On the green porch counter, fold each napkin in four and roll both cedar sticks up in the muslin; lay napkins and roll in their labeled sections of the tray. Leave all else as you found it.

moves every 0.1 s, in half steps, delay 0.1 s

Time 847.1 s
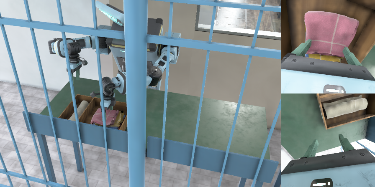C535 R396751640496598483474482405069e353723707 L450777591495600501526500596105e516735633

L508464501
L514466500496500499500
L520470501496500499500
L525472502496500501500
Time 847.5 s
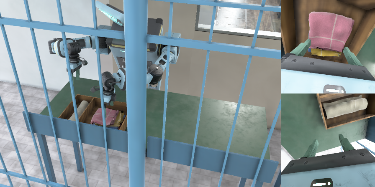C535 R396751640496598483474482405069e353723707 L452769592495600499527502596108e518731632

L527474504498500500500
L527478504498500500500
L525480502498500500500
L523484503498500500500
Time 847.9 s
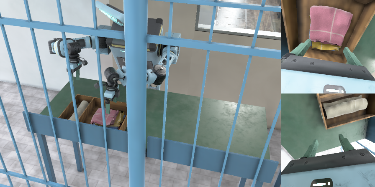C535 R396751640496598483474482405069e353723707 L457763592495600497527505596108e525731630

L514490502
hold
hold
hold
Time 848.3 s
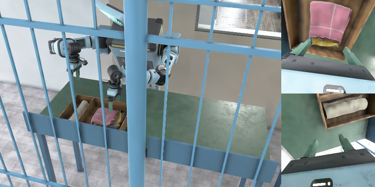C535 R396751640496598483474482405069e353723707 L461761593495600496526506596108e529731629

R503498506502500500504 L519494507e525488492
R504496510502500500508 L537490516498500498500e553482488
R504494514502500500500 L550486521e561480486
R504494514502500500512 L550486523e563480490
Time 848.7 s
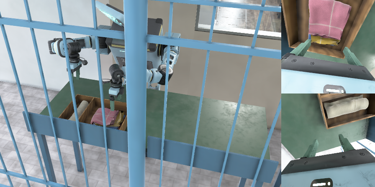C535 R396751641496599484474483405069e353723707 L464760594495600495527506596108e534729627

R504494514502500500500 L552484522e568474493
R504494515502500500504 L557486526e566474496
R505492517502500500500 L561482527500500498500e573470501
R505492517502500500505e497488509 L565482528e569472503
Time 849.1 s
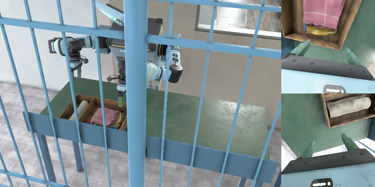C535 R397749645496599485474485405085e353722709 L476757600495600494526507596108e549724626

R505490517504500499500 L567480530e572482507
R505490517504500499505 L570478532498500500500e575486511
R505494519 L572482531e571488513
R505490519502500500505e496486511 L571480529500500498500e567486516
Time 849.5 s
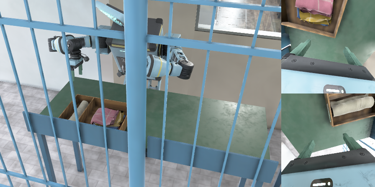C535 R398748648496599487474487404095e352721710 L490753606496600493526508596108e565719627

R505490519504500497500e498484512 L569480530500500498500e568476520
R507492517504500497504 L565482530e565472526
R504494515 L561482527
R504496515502500500503e499490508 L559484525500500498500
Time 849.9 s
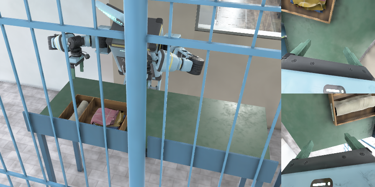C535 R399745653497599489473489404104e352718712 L505749613496600492526509596108e580715632

R504492514502500500500 L554482524
R504492514502500500503 L550486523
R504494514502500500500 L547488519
R504496512502500500500 L541488518500500498500
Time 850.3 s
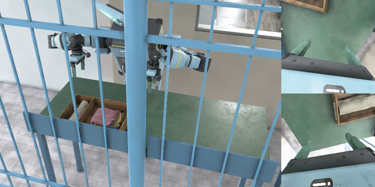C535 R400744656497600490474490404110e351717713 L517745619497600491526509596108e591714637

L524492512
R500498502
hold
L500500498
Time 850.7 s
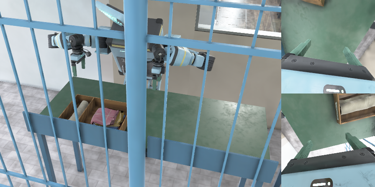C535 R401744657498600491474491404110e351717714 L523744621498600491527509596108e595714640

hold
hold
hold
hold
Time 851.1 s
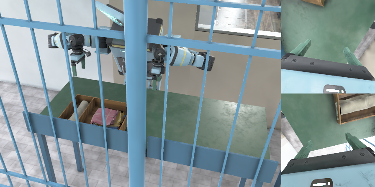C535 R401743657498600491474491404110e351716714 L523744621498600491527509596108e595714640

hold
hold
hold
hold
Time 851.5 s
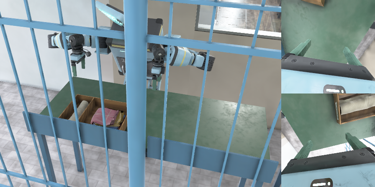C535 R401744657498600491474491404110e351716714 L523744621498600491527509596108e595714640

done
